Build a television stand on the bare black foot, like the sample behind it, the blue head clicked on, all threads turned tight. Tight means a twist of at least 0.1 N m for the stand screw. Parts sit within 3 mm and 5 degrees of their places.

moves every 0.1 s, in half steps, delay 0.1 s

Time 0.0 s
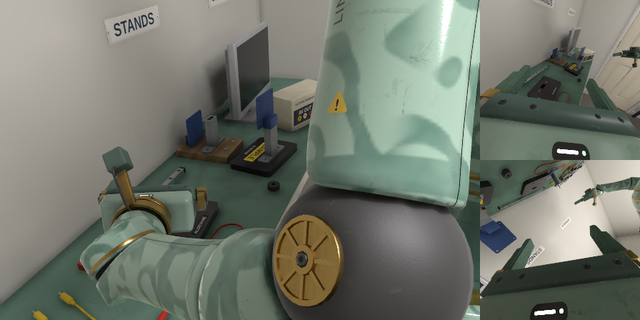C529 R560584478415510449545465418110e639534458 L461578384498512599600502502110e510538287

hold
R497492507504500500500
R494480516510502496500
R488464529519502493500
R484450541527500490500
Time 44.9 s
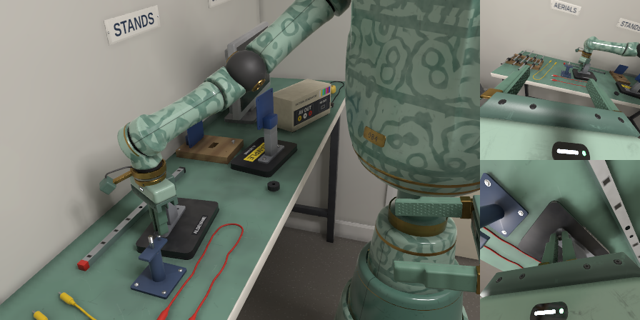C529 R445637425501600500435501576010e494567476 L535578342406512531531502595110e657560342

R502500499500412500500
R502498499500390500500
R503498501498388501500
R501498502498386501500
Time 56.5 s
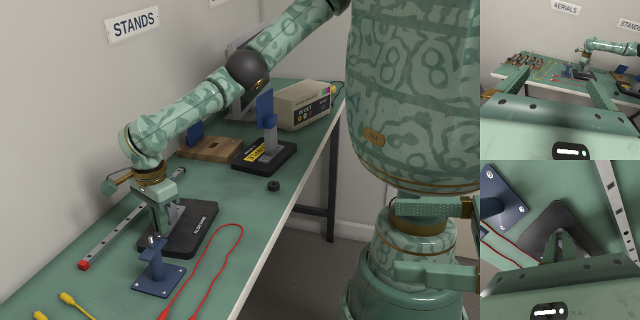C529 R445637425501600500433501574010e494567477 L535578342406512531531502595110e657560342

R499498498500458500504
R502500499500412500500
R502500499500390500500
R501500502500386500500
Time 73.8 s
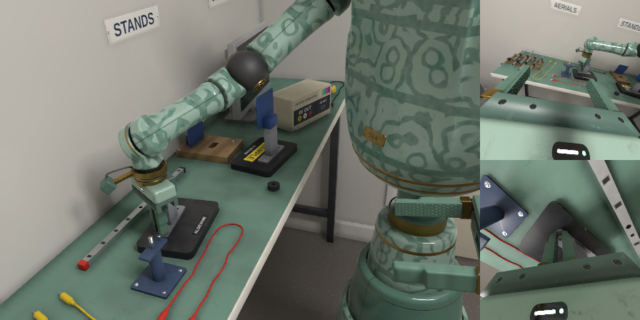C529 R445637425500600499437501577020e495567477 L535578342406512531531502595110e657560342

R500500500499466498500
R502498499500434500500
R502498499500418500500
R500498500500420500500
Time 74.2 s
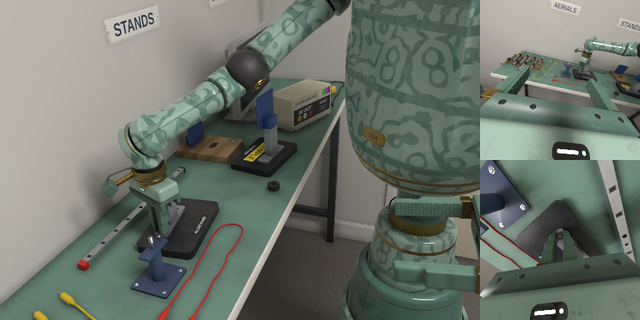C529 R445637425501600499420501560014e494567477 L535578342406512531531502595110e657560342

R500498500500448500500
hold
hold
hold
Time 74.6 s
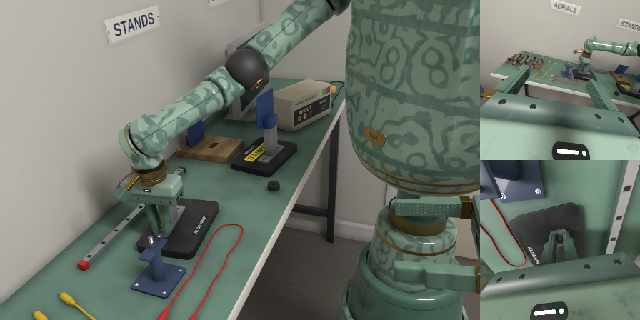C529 R445637425501600500403501525014e494566477 L535578342406512531531502595110e657560342

R500490500
R500480500
R498476501
R493478504498502501500
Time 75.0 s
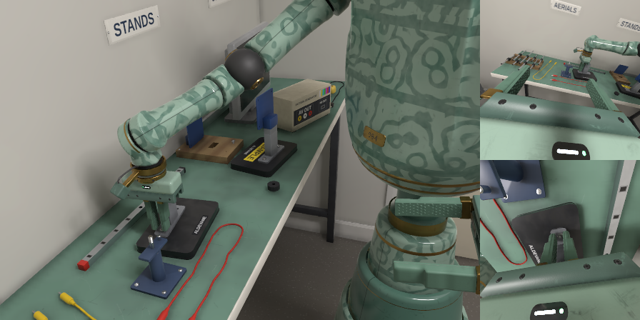C529 R445635425501600500403501526014e494566478 L535578342406512531531502595110e657560342

R478472510498504504500
R460464519500506507500
R447460525501508509500
R443462527500508507500
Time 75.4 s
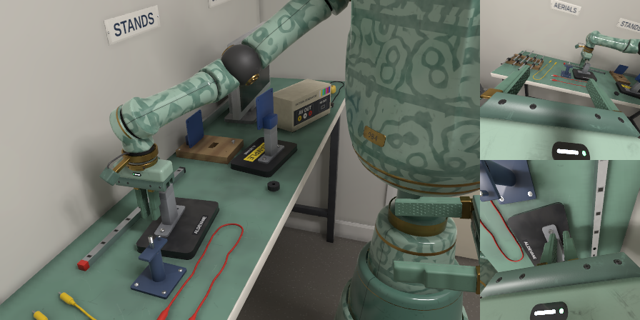C529 R441629427498600499404498528014e492564480 L535578342406512531531502595110e657560342

R453466530500508507500
R467472533500506507500
R483478544500504507500e490500551
R498482556499506506508
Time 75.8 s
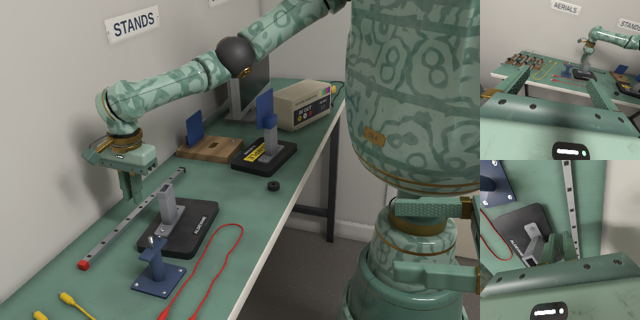C529 R430621434492600499406492534014e488560482 L535578342406512531531502595110e657560342

R516488573499508506500
R531490585498508508500
R542494592500508507500
R551498591499506506500
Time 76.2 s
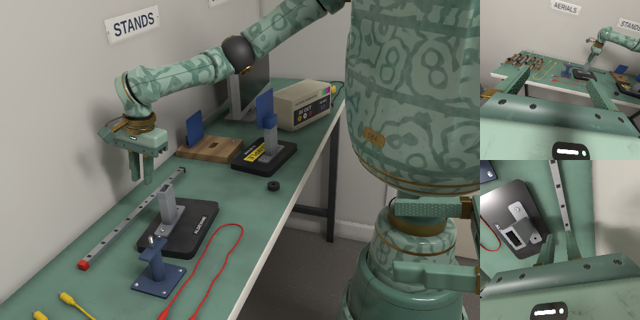C529 R433619448487599499408488538022e490564502 L535578342406512531531502595110e657560342

R557502589500506504500
R562504589499506503500
R563506588
R563508588499502498500
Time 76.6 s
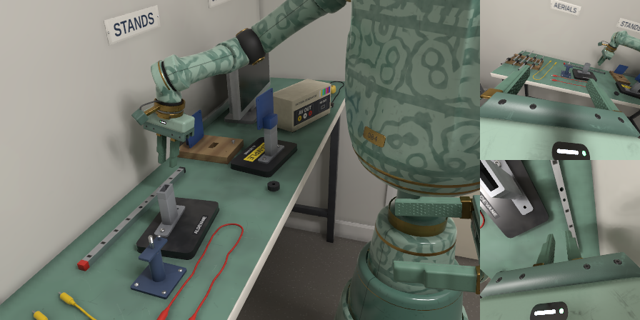C529 R446619469482598499411484543022e498565525 L535578342406512531531502595110e657560342

R562508586501502497500
R562508589
R559508588500500493500
R560510590499498491500
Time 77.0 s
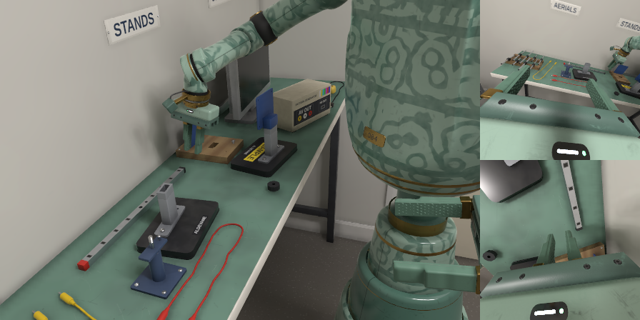C529 R457621486483599499411485544022e508558546 L535578342406512531531502595110e657560342

R558510591501496490500
R557510592501496490500
R552510593501496490500
R549510592502494489500
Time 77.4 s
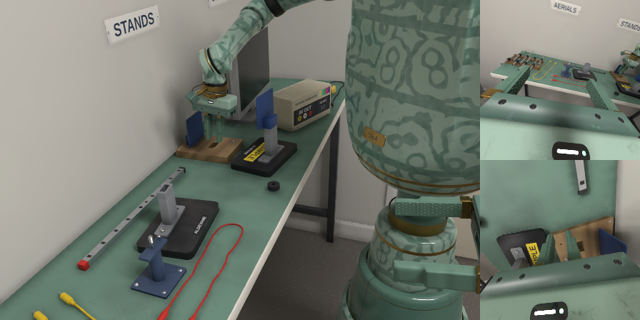C529 R470623505489599499410491542022e516541560 L535578342406512531531502595110e657560342

R546510587501494487500
R540508581500496488500
R528506563500496493500
R518504543501498494500
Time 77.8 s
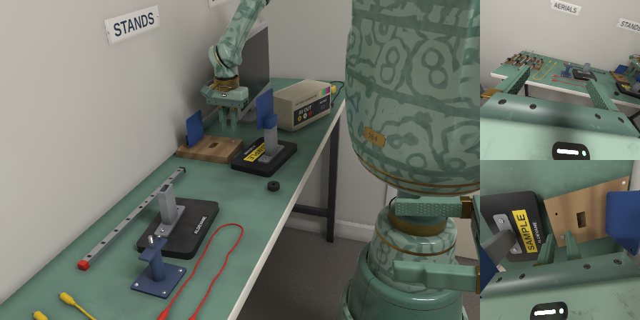C529 R480625526498600499408498538022e518522564 L535578342406512531531502595110e657560342

R510502522
hold
hold
hold
R500518500
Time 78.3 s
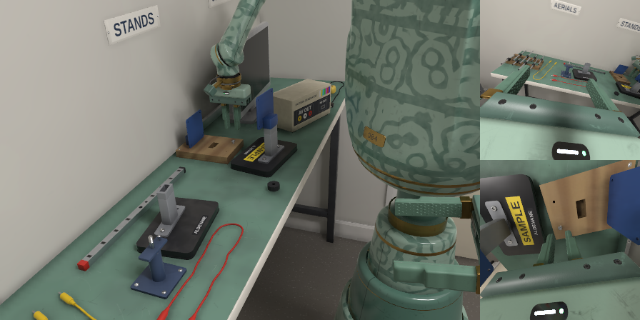C529 R482626530500600500407500538022e518517564 L535578342406512531531502595110e657560342

R500534500499498498500
R500542500
R500538500501500497500
R502532499
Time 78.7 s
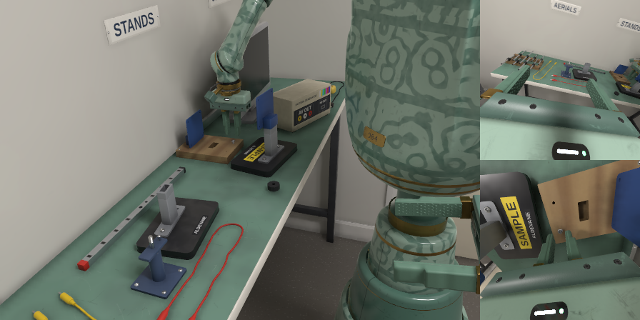C529 R482631530500600499407501537022e519524564 L535578342406512531531502595110e657560342

R500524500
R500514500
hold
R500500500
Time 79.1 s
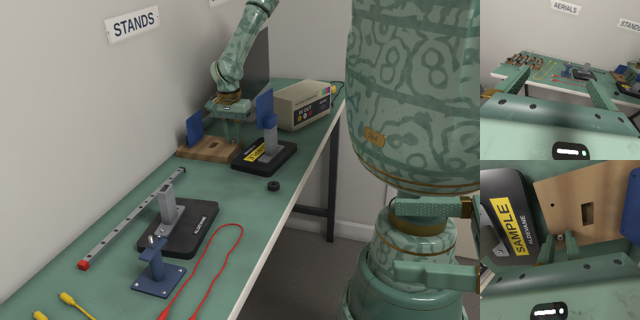C529 R482637530501600500407501537022e519530564 L535578342406512531531502595110e657560342

hold
R500500500500500500478
hold
hold
hold
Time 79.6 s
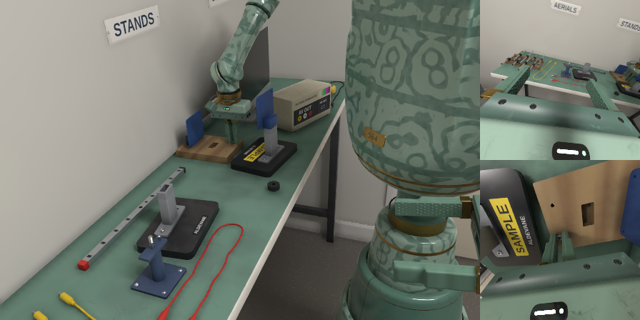C529 R482637530501600500407501537010e519530564 L535578342406512531531502595110e657560342

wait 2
R500488500
R500478500
R500474500
R499474498
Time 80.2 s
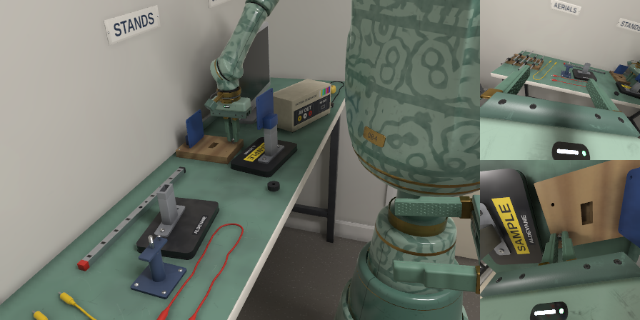C529 R482636530501600500407501537010e519528564 L535578342406512531531502595110e657560342

R496476493
R492478484497500499500
R481478467496500498500
R468480447
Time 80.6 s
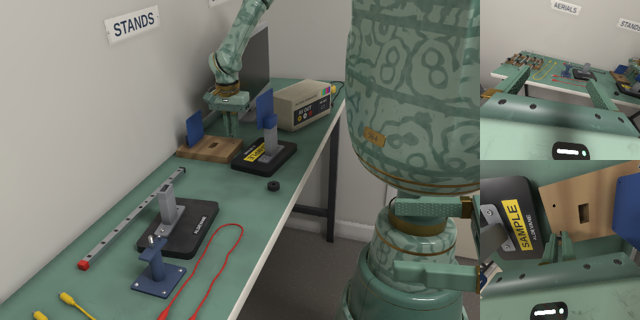C529 R481630528501600499407502537010e518524564 L535578342406512531531502595110e657560342

R455482426497500495500
R449484414495498496500
R446484409496498498500
R446484409496498498500
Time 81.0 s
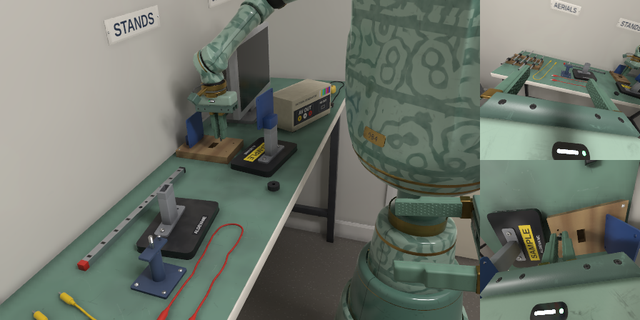C529 R472626514505600496407506536010e517538561 L535578342406512531531502595110e657560342

R446484409
R446484409498496501500
R446482409
R446480409501496502500
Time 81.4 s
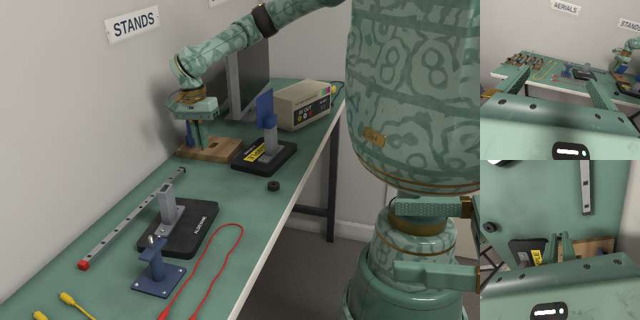C529 R461623494506600494406508534010e508554548 L535578342406512531531502595110e657560342

R447482410501494502500
R451484408502494503500
R454486406503494505500
R457486407504494507500
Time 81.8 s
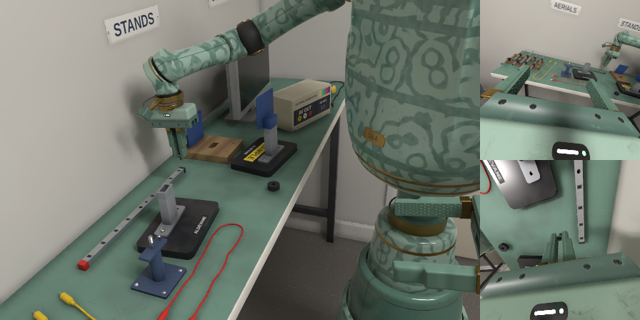C529 R450619474505600496405507531010e497561529 L535578342406512531531502595110e657560342

R461488409504494507500
R468490416503496505500
R478494436503496505500
R485496458
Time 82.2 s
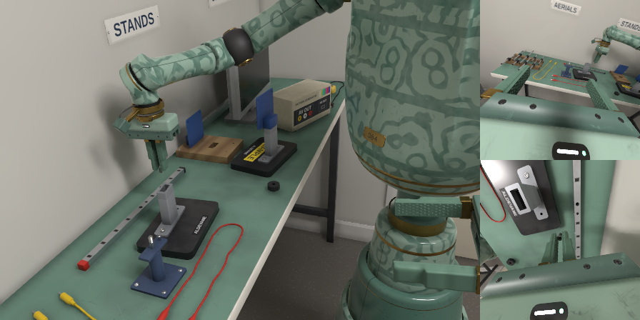C529 R441616455502600499404502527010e489561509 L535578342406512531531502595110e657560342

R493498481499498503500
R498500494
hold
hold
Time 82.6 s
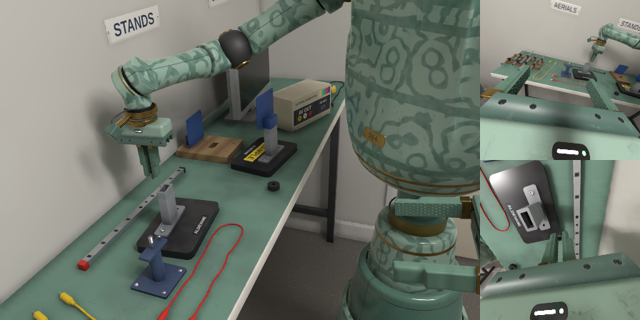C529 R439616449500600500403500525010e488561503 L535578342406512531531502595110e657560342

R512514500
R526532495500498500500
R537548491
R545556488500496500500
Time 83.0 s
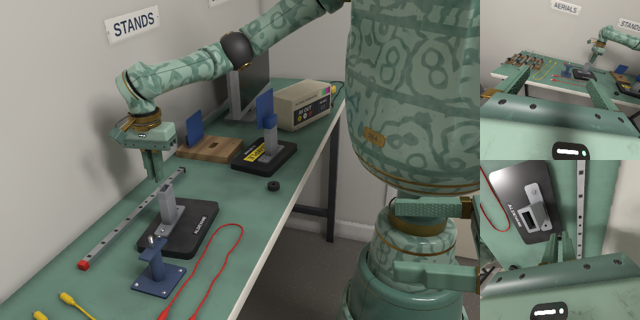C529 R442619449500600500403500525010e489563504 L535578342406512531531502595110e657560342

R540552489
R531544492500498500500
R517534496
R509528499
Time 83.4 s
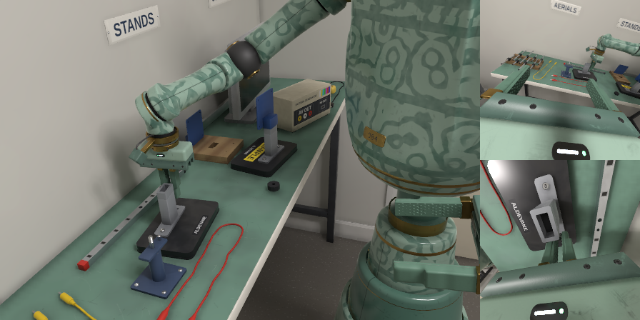C529 R449629446500600500403500523010e493568504 L535578342406512531531502595110e657560342

R502520499
R500516500
R500516500
R501516502
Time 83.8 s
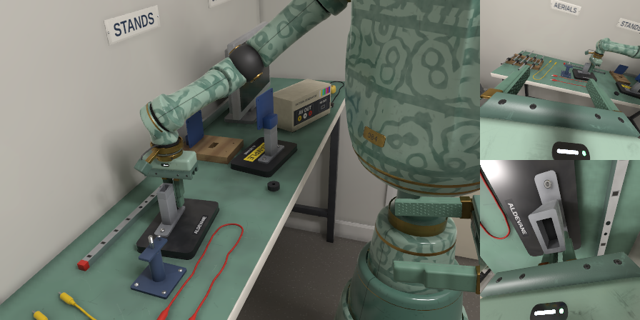C529 R451635446500600500403500523010e495570503 L535578342406512531531502595110e657560342

hold
hold
hold
hold
R501506502
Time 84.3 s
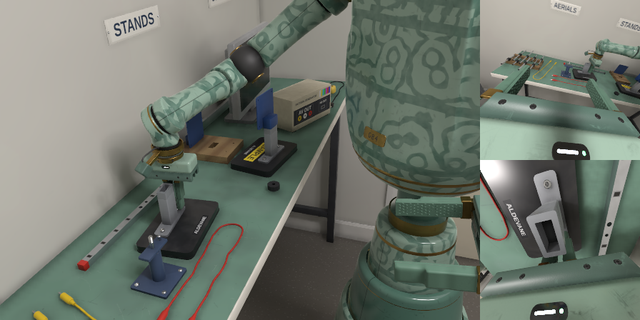C529 R451636446500600500403500523010e495570503 L535578342406512531531502595110e657560342

R501504502
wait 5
R502504503
hold
R503504501
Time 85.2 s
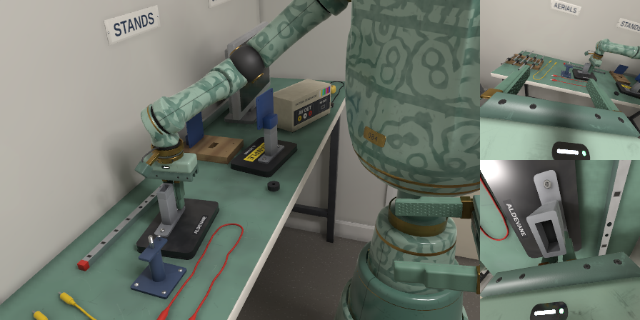C529 R451636446500600499403500523010e495570503 L535578342406512531531502595110e657560342

R502504499
R500506500
hold
R498504501
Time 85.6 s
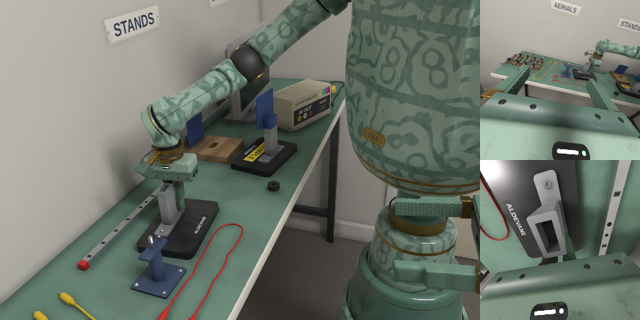C529 R451636446500600500403500523010e495570503 L535578342406512531531502595110e657560342

hold
R498504504
R499504506
R500504504500500500500
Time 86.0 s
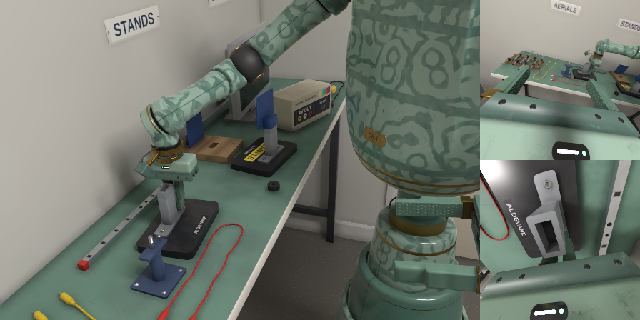C529 R451636446500600499403500523010e495570503 L536578342406512531531502595110e657560342

hold
R502504506
R503504505
R505504504
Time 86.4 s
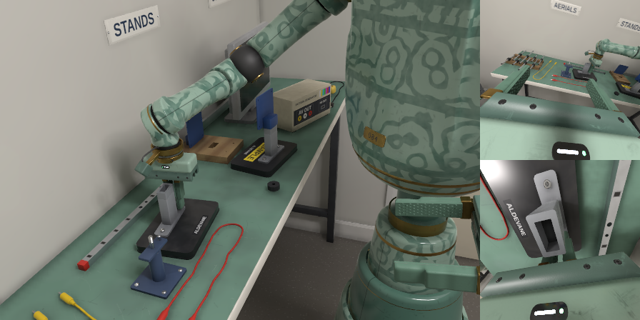C529 R451636446500600499403500523010e495570503 L535578342406512531531502595110e657560342

R506504501
hold
R504504500
R505504497
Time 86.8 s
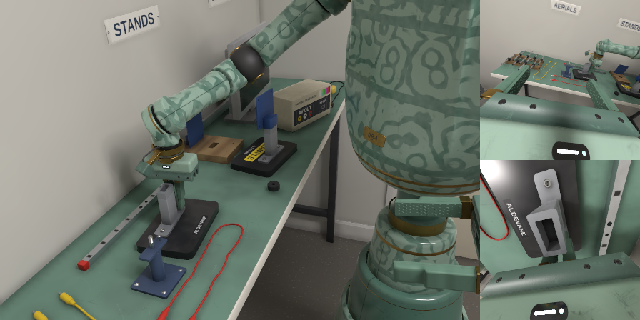C529 R451636446499600499403500523010e495571504 L535578342406512531531502595110e657560342

R504506495
R501504494
R501504494
R500504496
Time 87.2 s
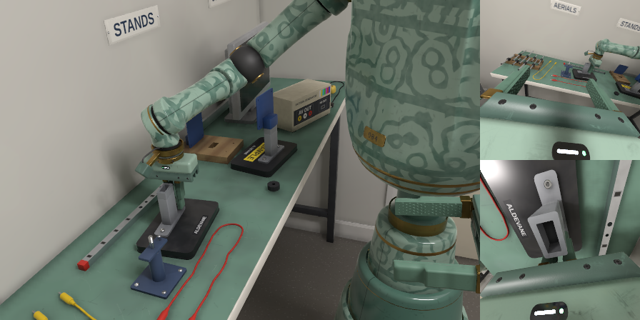C529 R451636446500600500403500523010e495570503 L535578343406512531531502595110e657560342

R498504497
R500504500
R501502502
hold
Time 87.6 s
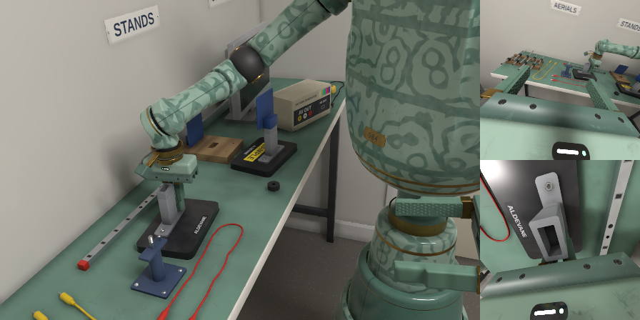C529 R451637445500600500403500523010e495570502 L535578342406512531531502595110e657560342

R501500502
R501504502
hold
R500504500
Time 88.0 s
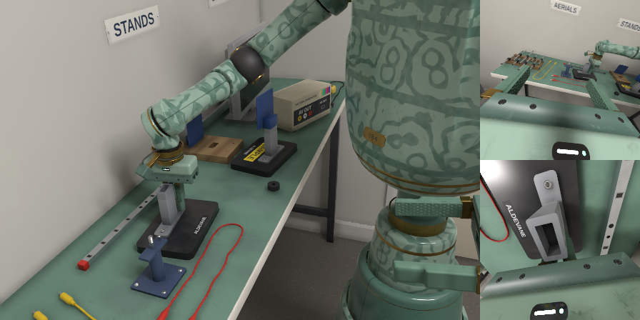C529 R451637445500600500403500523010e495571502 L535578342406512531531502595110e657560342

R500504500
R500506500
R500508500
hold
R500506500
R501506502
R501504502
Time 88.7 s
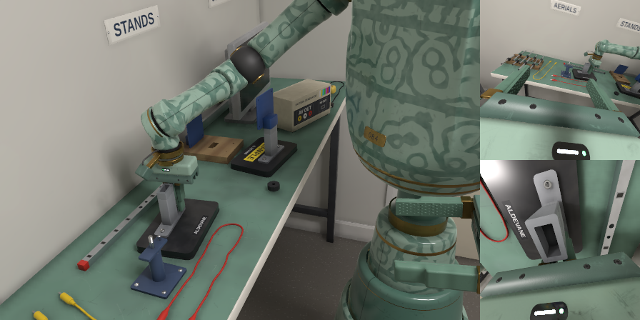C529 R451637445500600500403500523010e495571502 L535578342406512531531502595110e657560342

R501504502502500499500
R500500500500500500500
hold
hold
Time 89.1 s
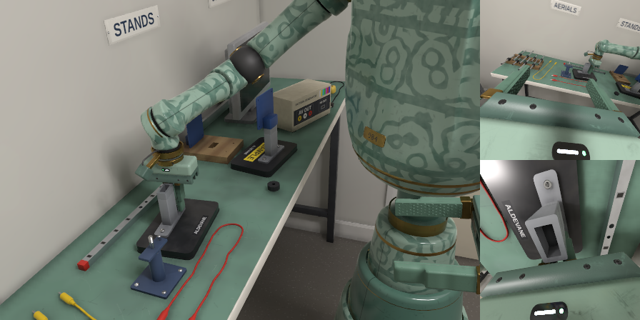C529 R451637445500600500403500523010e495571502 L535578342406512531531502595110e657560342

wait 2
R500500500500516500500
R500500500500532500500
R500500500500548500500
R500500500500560500500
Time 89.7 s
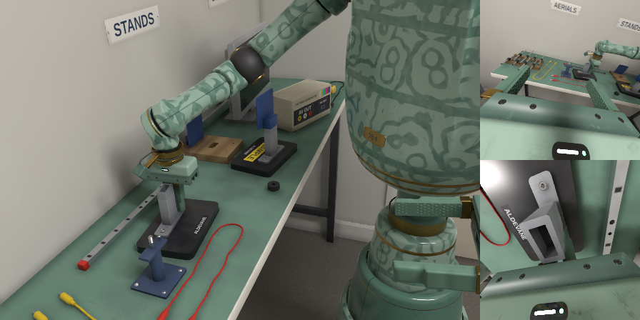C529 R451637445500600500405500530010e495571502 L535578342406512531531502595110e657560342

R500500500498564501500
R500500500498560501500
R500500500500538500500
R500500500500506500510
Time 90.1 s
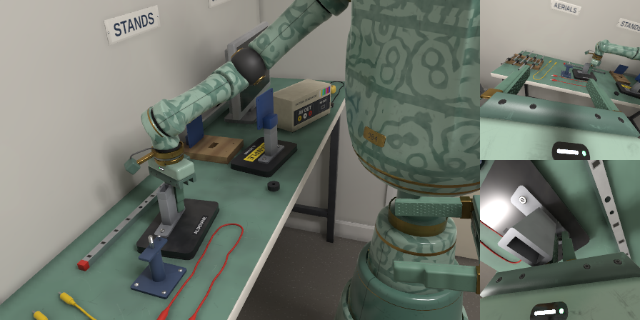C529 R451637446500600499430500571010e496572502 L535578342406512531531502595110e657560342

R500500500500456500504
R501500502500412500500
R501498502500392500500
R501498502500386500500
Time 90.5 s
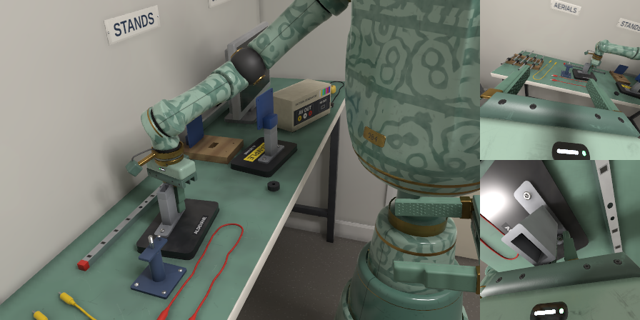C529 R451637446500600499414500550014e495571502 L535578342406512531531502595110e657560342

R498500501500386500500
R498500501500394500500
R498500501500434500500
R498498501500482500486
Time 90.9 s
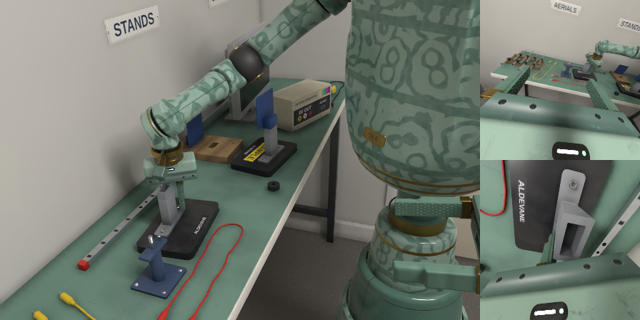C529 R451637446500600499402500480014e494570503 L535578342406512531531502595110e657560342

R501498502500542500500
R500498500500590500500
R502498499500610500500
R502498499500614500500
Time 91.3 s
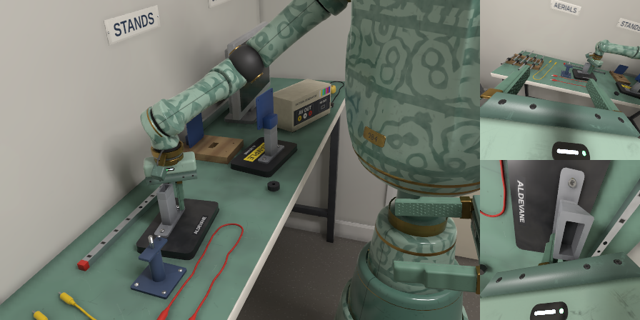C529 R451637446501600499402501483010e495570503 L535578342406512531531502595110e657560342

R502498499500614500500
R502498499500606500500
R502498499500566500500
R502498499500518500510
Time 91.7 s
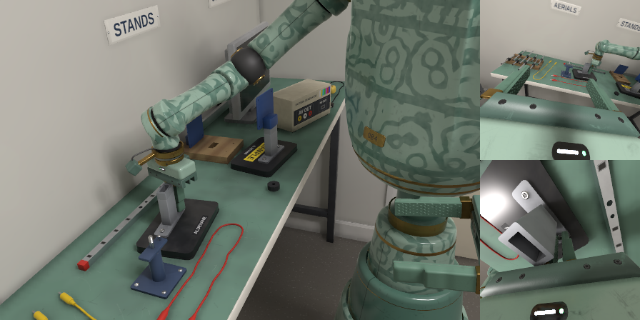C529 R451637446500600500426501568010e496572502 L535578342406512531531502595110e657560342

R500498500500458500504
R500500500500412500500
R498500501500390500500
R498500501500386500500
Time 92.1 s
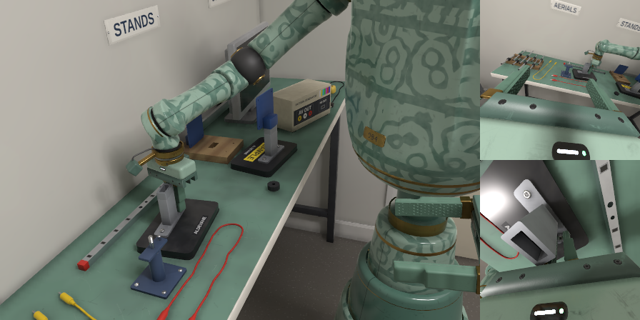C529 R451637446500600500414501550014e495571502 L535578342406512531531502595110e657560342

R499500503500388500500
R499500503500394500500
R498500501500434500500
R500498500500482500486
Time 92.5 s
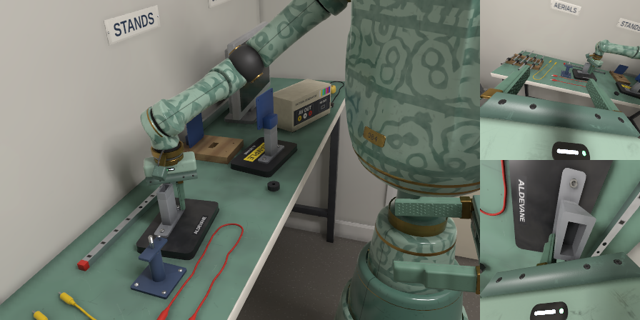C529 R451637446501600500404500471014e494570503 L535578342406512531531502595110e657560342

R502498499500542500500
R502500499500588500500
R502500499500610500500
R502500499500614500500
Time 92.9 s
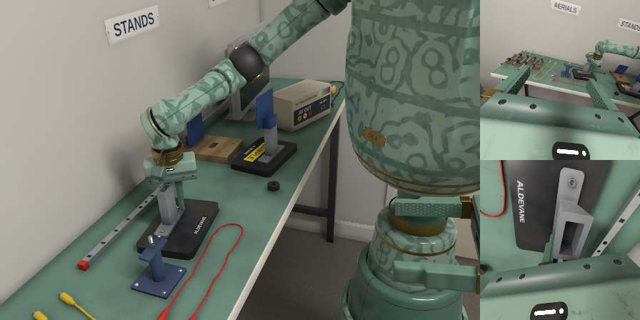C529 R451637446501600500401501483010e495570503 L535578342406512531531502595110e657560342

R502500499500614500500
R502500499500606500500
R502500499500566500500
R502500499500518500510
